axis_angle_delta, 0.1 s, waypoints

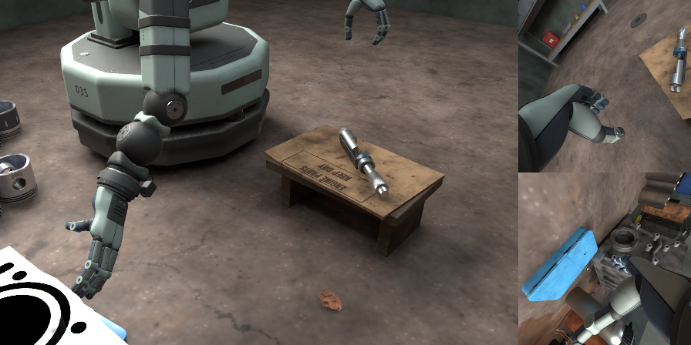R 406 -554 127, -44 -68 -58, 89 -41 -20, 81, tips 13 -28 92, 17 106 92, 3 107 94, -10 108 91. L 460 174 306, -2 -10 -99, -97 -24 5, 47, tips 13 -9 104, 17 -69 105, 3 -69 105, -10 -69 103. Camera 970 -806 624, -54 66 -53, 77 64 0

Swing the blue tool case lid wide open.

right position: 0.4 -1.6 -1.3; rotation: 0.33 -0.72 -0.61 29.4; thumb: 0.0 0.0 0.0; index: 0.0 0.0 0.0; middle: 0.0 0.0 0.0; ring: 0.0 0.0 0.0
left position: 0.0 0.0 0.0; rotation: 0.24 0.29 0.93 0.2; gripper: 4.7; thumb: 0.0 0.1 0.1; index: 0.0 0.0 0.0; middle: 0.0 -0.1 0.0; ring: 0.0 0.0 0.0
